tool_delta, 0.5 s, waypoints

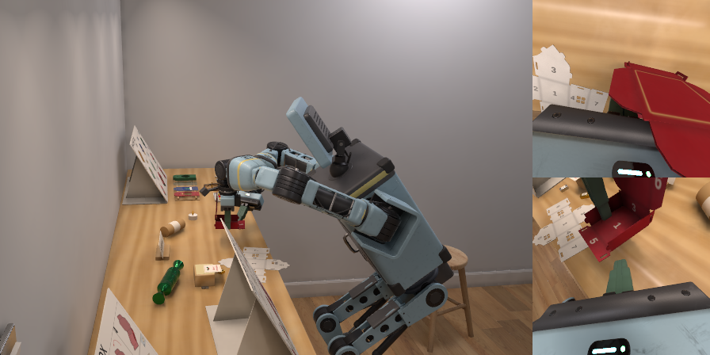R -81 736 1951, -33 61 -72, -91 0 41, 0. L -115 714 1843, 1 100 0, -5 0 100, 0. Base. Camera 789, 1 28 96, 100 -3 0

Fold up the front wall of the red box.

R511477511500500500500 L490504500500500469501 B500500500
